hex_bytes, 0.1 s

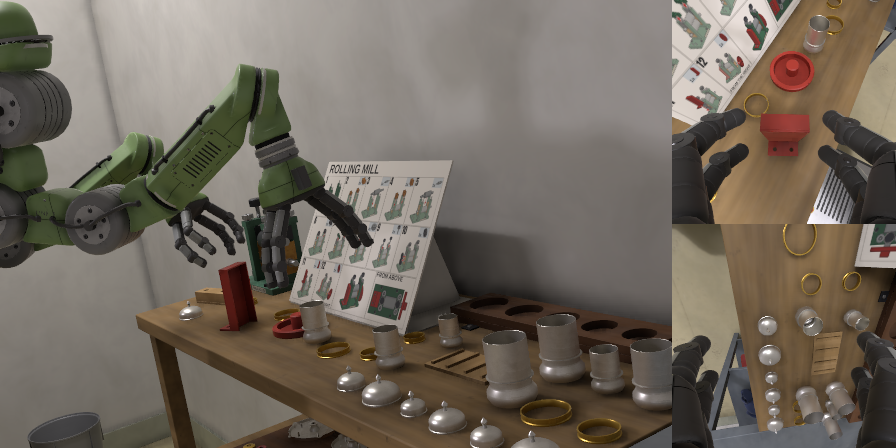R -68 246 1221, 20 98 -5, 84 -14 52, 126, tips 18 -74 147, 18 74 147, -18 74 147, -18 -74 147. L -273 275 1616, 52 79 -34, -54 0 -84, 68, tips 19 42 147, 18 -42 147, -18 -42 147, -18 42 147. Base. Camera 430, -3 16 99, 98 17 0

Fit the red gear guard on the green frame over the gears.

8008008008008008000008008008008008008008008008008008008007B2803872800800800748800800800800800800800800800800800800800800800
